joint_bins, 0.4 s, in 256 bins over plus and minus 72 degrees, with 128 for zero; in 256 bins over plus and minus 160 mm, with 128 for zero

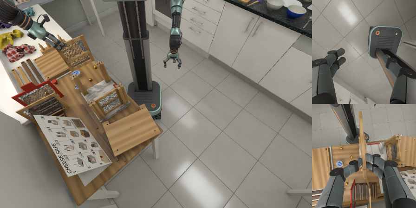R joints -3 78 120 106 -93 -6, 333 -328 1221, -23 40 -89, 80 59 6, 1, tips 0 -9 145, 12 9 146, -12 9 147. L joints -48 12 108 10 -59 94, 113 289 830, 1 0 -100, 0 -100 0, 90, tips 0 54 145, 12 -53 147, -12 -53 147. Torso joints 933. Base. Camera 1003 168 1734, -51 -1 -86, 1 100 -2

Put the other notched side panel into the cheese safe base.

123 133 128 131 136 124 0 128 128 128 128 128 128 128 128 128 128 128 128 128 128 128 182 128 128 128 128 128 128 128 128 128 128 128 128 128
